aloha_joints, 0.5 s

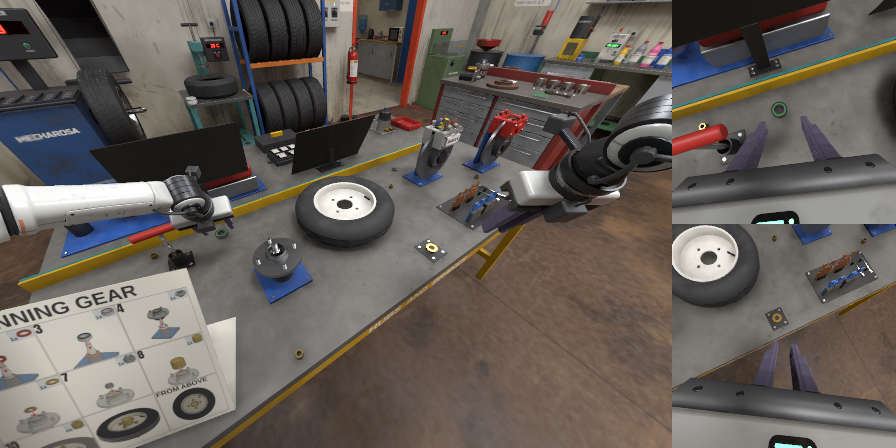R joints 111 72 -103 116 -99 76 45, 498 -340 1036, 42 -1 -91, 0 -100 1, 22. L joints 95 45 -118 83 -120 54 79, 648 360 888, 50 23 -83, 41 -91 0, 62. Torso joints 388. Base. Head 0 43. Camera 153 0 1362, 73 0 -68, 0 -100 0
[1.650, 0.778, -2.053, 1.443, -2.087, 0.946, 1.374, 0.49, 1.936, 1.252, -1.797, 2.019, -1.722, 1.326, 0.785, 0.17, 0.388, 0.000, 0.000, 0.000, -0.001, 0.749]

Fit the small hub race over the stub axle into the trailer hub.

[1.534, 0.632, -2.019, 1.142, -2.044, 0.933, 1.417, 0.49, 1.937, 1.254, -1.796, 2.020, -1.722, 1.325, 0.785, 0.17, 0.388, 0.000, 0.000, 0.000, -0.001, 0.748]
